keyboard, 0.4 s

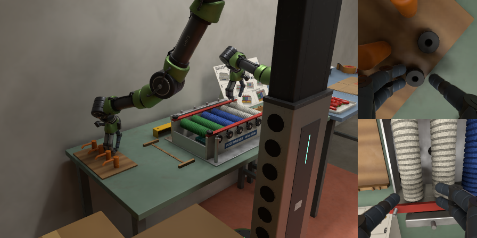R 300 554 1641, 0 100 0, -76 0 -65, 53, tips 0 -35 145, 12 35 147, -12 35 147. L -301 701 1332, 0 100 0, 33 0 94, 34, tips 0 26 145, 12 -25 146, -12 -25 147. Base. Camera 719, 0 39 92, 100 0 0

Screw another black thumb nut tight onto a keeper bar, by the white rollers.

L> x15 thumb 0 -10 0 index 0 11 0 middle 0 10 0
